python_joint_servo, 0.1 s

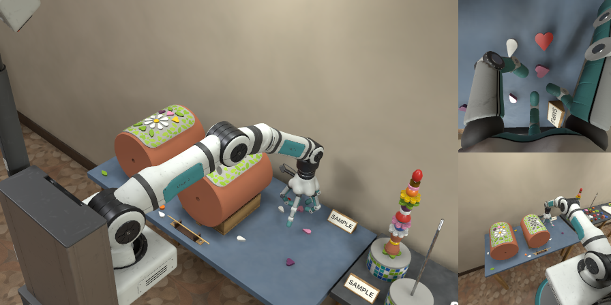R joints 10 72 51 0 57 47, 760 -118 31, 0 0 -100, 55 -84 -1, 43, tips 0 -29 133, 112 -36 129, 17 24 133, -17 24 133, -113 -36 129. Torso joints 649. Base. Camera -457 -771 1298, 61 50 -61, 66 -75 4
arm.servo_j([0.169, 1.251, 0.890, 0.006, 1.001, 0.820])
arm.gripper.move(0.043)
arm.move_thumb(0.000, -0.029, 0.133)
arm.move_index(0.112, -0.036, 0.129)
arm.move_middle(0.017, 0.024, 0.133)
arm.move_ring(-0.017, 0.024, 0.133)
arm.move_little(-0.113, -0.036, 0.129)
torso.move(0.649)
base.move(0.000, 0.000, 0.000)

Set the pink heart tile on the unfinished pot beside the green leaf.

arm.servo_j([0.159, 1.308, 0.812, 0.001, 1.022, 0.837])
arm.gripper.move(0.032)
arm.move_thumb(0.000, -0.023, 0.133)
arm.move_index(0.113, -0.037, 0.130)
arm.move_middle(0.015, 0.020, 0.133)
arm.move_ring(-0.015, 0.020, 0.133)
